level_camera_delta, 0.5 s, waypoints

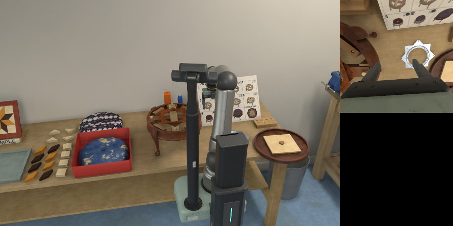R 211 1003 1650, 1 100 0, 99 -1 14, 88. Base. Camera 1224, -2 53 85, 100 5 0

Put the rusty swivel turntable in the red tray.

R389466473499500501500 B500500500
